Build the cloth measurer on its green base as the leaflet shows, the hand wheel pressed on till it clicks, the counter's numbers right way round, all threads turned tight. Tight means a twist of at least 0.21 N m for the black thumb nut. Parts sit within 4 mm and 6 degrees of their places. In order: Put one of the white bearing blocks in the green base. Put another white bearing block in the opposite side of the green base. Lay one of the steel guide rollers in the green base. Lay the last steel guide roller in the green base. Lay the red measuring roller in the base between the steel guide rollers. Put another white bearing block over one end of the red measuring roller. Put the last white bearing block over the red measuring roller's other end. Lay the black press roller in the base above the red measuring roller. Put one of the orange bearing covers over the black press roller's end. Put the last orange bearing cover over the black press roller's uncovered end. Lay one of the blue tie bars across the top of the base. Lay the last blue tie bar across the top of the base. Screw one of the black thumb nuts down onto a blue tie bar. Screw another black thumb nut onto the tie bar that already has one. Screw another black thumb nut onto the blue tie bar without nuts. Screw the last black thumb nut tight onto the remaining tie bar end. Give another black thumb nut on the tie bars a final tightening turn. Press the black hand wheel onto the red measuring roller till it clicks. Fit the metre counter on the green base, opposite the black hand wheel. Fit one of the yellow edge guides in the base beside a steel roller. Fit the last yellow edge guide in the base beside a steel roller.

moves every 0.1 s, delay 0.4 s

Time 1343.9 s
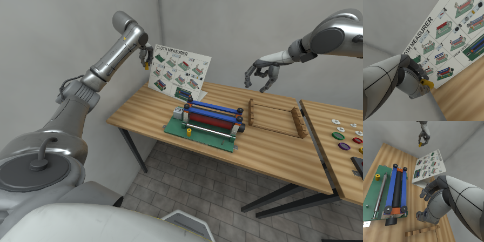C548 R571570359500600500436500577040t514523634i526578635m507579635r489543571e631519263 L448578429477596515444499417012t516464634i526436635m506436635r489453560e400571338

L539499459498514499500t500485495
L538499459498514499500t500485495
L538500459498515499500t500485495
L539500459498515499500t500485495
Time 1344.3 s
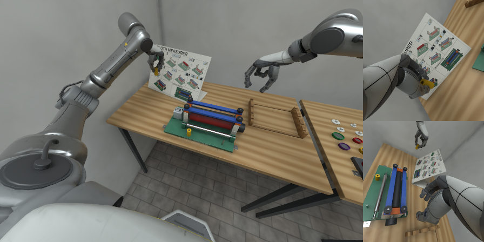C548 R571570359500600500436500577040t514523634i526578635m507579635r489543571e631519263 L465578411481596518428499431012t516464634i526435635m506435635r489453560e400575337

L539499459499514499500t500485495
L539499459499514499500t500485495
L539500459498514499500t500485495
L539499460498514499500t500485495
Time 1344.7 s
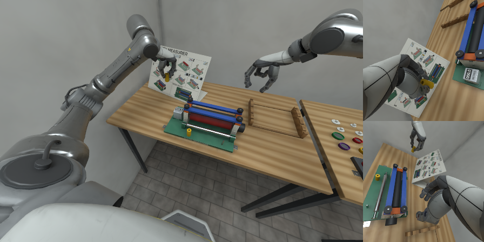C548 R571570359500600500436500577040t514523634i526578635m507579635r489543571e631519263 L481578394485597521415498448012t516464634i526435635m507436635r489453560e403578338

L539499459498515499500t500485495
L539500459499515499500t500485495
L539500459499514499500t500485495
L538499459499514499500t500485495e532506507
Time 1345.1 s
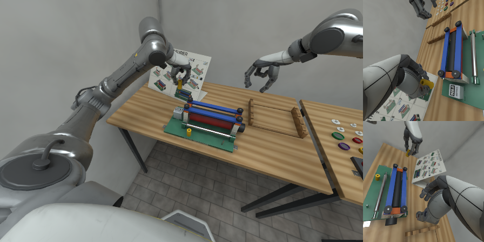C548 R571570359500600500436500577040t514523634i526578635m507579635r489543571e631519263 L498578377490597522406498467012t516464634i526435635m507436635r489453560e411579340

L538499459498514499500t500485495e534506506
L538500460498514499500t500485495i497509496e534505505
L537500461499514499500t500485495e534503504
L536506461499515499500t500485496i498509497e533507501
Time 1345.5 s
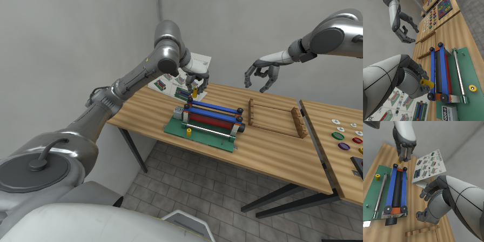C548 R571570359500600500436500577040t514523634i526578635m507579635r489543571e631519263 L515578360496597523401499488012t516464634i526435635m507436635r489453560e423581344

L533516464499516499500t500485495m500506498e528515496
L528528469499516498500t499485495
L521540477499516498500t499485495
L514547483499515499500t499485495
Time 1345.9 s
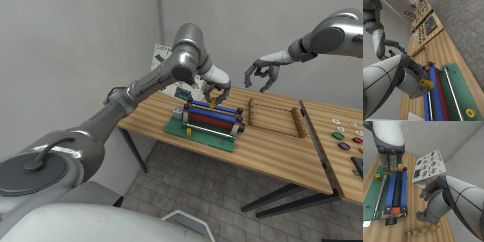C548 R571570359500600500436500577040t514523634i526578635m507579635r489543571e630518263 L531579343501598522400499509013t516464634i525435635m507436635r489453560e437582345

L511548486499514499500t499485495
L508542490499511499500t499485495
L504533494500506499500t499485495
L502520496500503499500t499485495m500507497
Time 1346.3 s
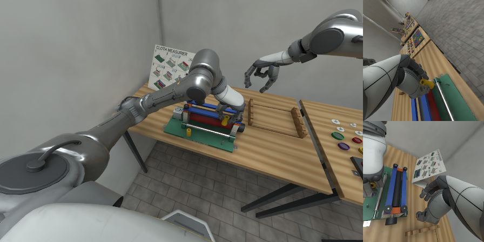C548 R571571359500600500436500577040t514523634i526578635m507579635r489543571e630519263 L542596332507598519406500533013t516464634i526435635m507435635r489453560e443593341

L500508498t499485495
Lt499485495
Lt499485495
Lt499485495
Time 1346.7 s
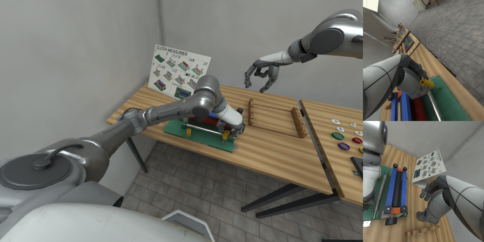C548 R571570359500600500436500577040t514523634i526578635m507579635r489543571e630519263 L545611329510598518410502543013t516464634i526435635m507435635r489453560e441602336

Lt499485495
Lt499485495
L498499500t499485495
L498499501t499485495
Lt499485495
Lt499485495
Lt499485495
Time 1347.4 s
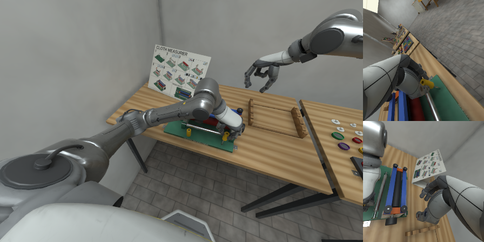C548 R571570359500600500436500577040t514523634i526578635m507579635r489543571e631519263 L545611329511598517410502544013t516464634i526435635m507435635r489453560e441602336

L499500499t499485495
L499502498t499485495
L498504498t499485495
L498504498501499499500t499485495
L499504499t499485495
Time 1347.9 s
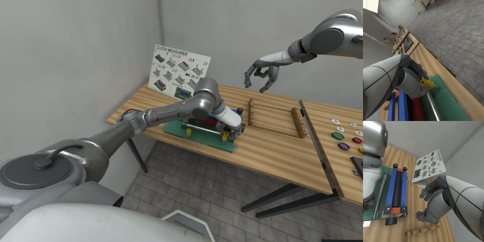C548 R571570359500600500436500577040t514523634i526578635m507579635r489543571e630519263 L544611329511598517410502543013t516464634i526435635m507435635r489453560e441602336

L499505499t499485495
L499505499t499485495
L499505500t499485495
L499505500t499485495
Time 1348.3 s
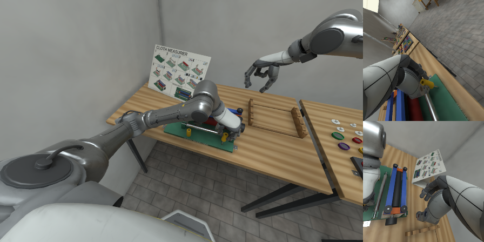C548 R571570359500600500436500577040t514523634i526578635m507579635r489543571e631519263 L544614329511598518410502543013t516464634i526435635m507435635r489453560e440604335

L499505499t499485495
L500505499t499486495e501506497
L500505499t499486495e501506497
L499504499t499485495e500504497
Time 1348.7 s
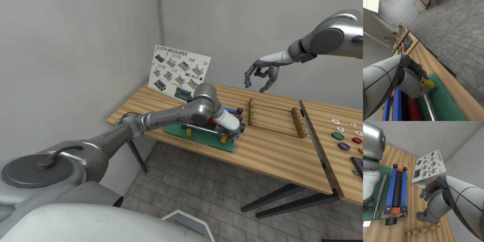C548 R571570359500600500436500577040t514523634i526578635m507579635r489543571e631519263 L544616329511598518410502543013t516464634i526435635m507435635r489453560e439605334

L499504499t499485495
L499505499t499485496
L499505499t499485496
L499505499t499485495
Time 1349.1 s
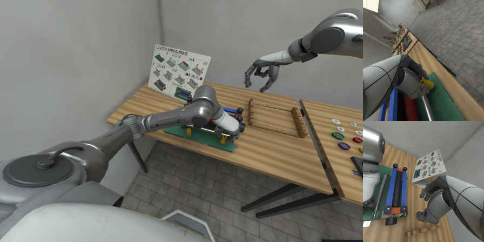C548 R571570359500600500436500577040t514523634i526578635m507579635r489543571e630519263 L544618329511598518410502543013t516464634i526435635m507436635r489453560e439607333

L499505499t499485495
L499505500t499485495
L499505500t499485495
L499505499t499485495
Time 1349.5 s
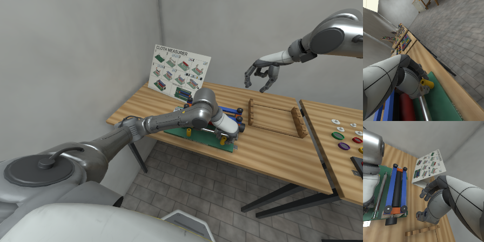C548 R571570359500600500436500577040t514523634i526578635m507579635r489543571e631519263 L544621329511598518410502543013t516464634i526436635m507436635r489453560e438608332

L499504499t499485495
Lt498485495
Lt498485495
Lt498485495
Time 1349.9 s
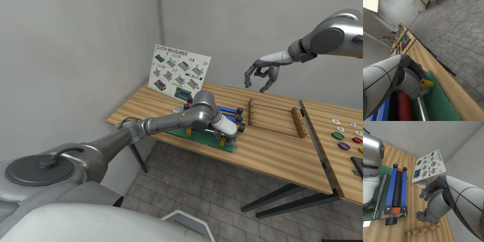C548 R571570359500600500436500577040t514523634i526578635m507579635r489543571e631519263 L544624329511598518410502543013t516464634i526436635m507436635r489453560e437609331

Lt498485495
L499499499t498485495
Lt498485495
Lt498485495
Lt498485495
Lt499489497i498507498m500505498
Lt499496499i499502499m500502499
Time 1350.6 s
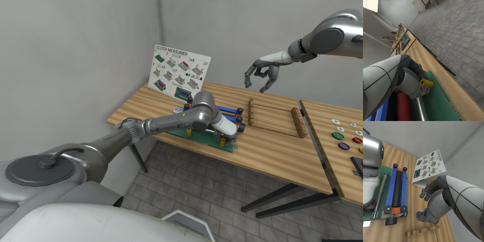C548 R571570359500600500436500577040t514523634i526578635m507579635r489543571e630519263 L544624329511598518410502543013t516464634i526436635m507436635r489453560e438609331

Lt500501500i500499500m500499500
hold
Lt500501500i500499500m500499500
Li500499500m500499500
Lt500503500i500497500m500497500
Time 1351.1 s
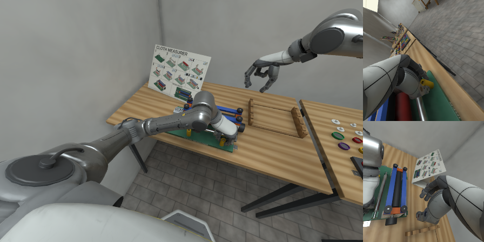C548 R571570359500600500436500577040t514523634i526578635m507579635r489543571e630519263 L544624329511598518410502543015t516466634i526434635m507435635r489453560e437609331

Lt499507500i500493500m500492500r500501503
Lt499509500i500490500m500488500r500501506
Lt499508500i500491500r500501506
Lr500501506
Lm500499500r500502505
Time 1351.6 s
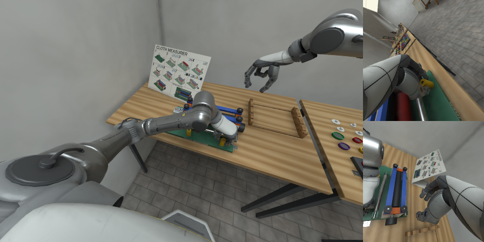C548 R571570359500600500436500577040t514523634i526578635m507579635r489543571e630519263 L544624329511598518410502543023t515469634i526430635m507430635r489454561e437609331

L500498499
L499488499r500501502
L498476496t500501500i500499500m500499500
L496468489t499505500i500495500m500495500
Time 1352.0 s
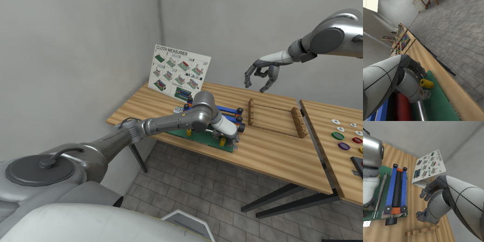C548 R571570359500600500436500577040t514523634i526578635m507579635r489543571e631519263 L544624329511598518410502543040t514477634i526421635m507421635r489456569e437609331

L494463482t499508500i500492500m500492500
L492464478t498510500i500490500m500490500
L492468479t498510500i500490500m500490500
L493475483
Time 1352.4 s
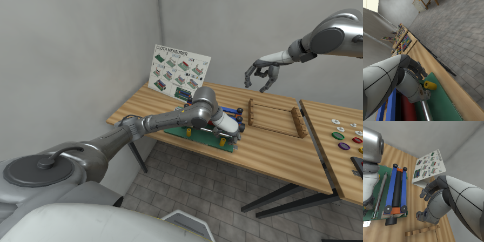C548 R571570359500600500436500577040t514523634i526578635m507579635r489543571e630519263 L543615327511598519410502543043t514479634i526420635m507419635r489457571e439606333

L495482488
L497490493
hold
hold
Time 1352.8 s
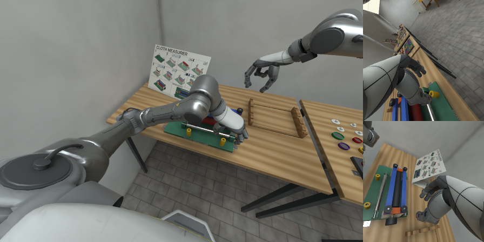C548 R571570359500600500436500577040t514523634i526578635m507579635r489543571e631519263 L540602319511598519410502543067t512490634i526408635m507407635r489457571e442599338

hold
hold
hold
hold
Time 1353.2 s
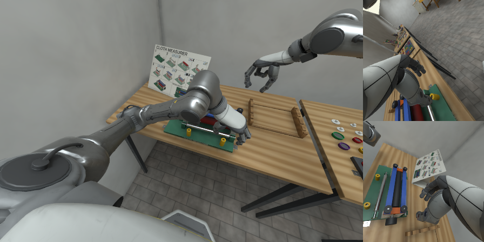C548 R571570359500600500436500577040t514523634i526578635m507579635r489543571e630519263 L540599317511598518410502543068t512491634i526407635m507407635r489457571e442598338

hold
hold
hold
hold
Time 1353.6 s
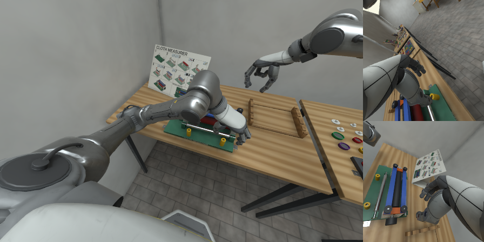C548 R571570359500600500436500577040t514523634i526578635m507579635r489543571e630519263 L540599317511598518410502543068t512491634i526407635m507407635r489457571e442598338

hold
hold
hold
hold
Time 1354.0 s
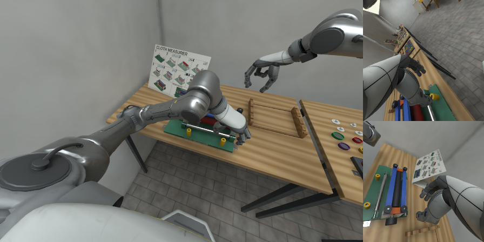C548 R571570359500600500436500577040t514523634i526578635m507579635r489543571e631519263 L540599317511598518410502543068t512491634i526407635m507407635r489457571e442598338

done
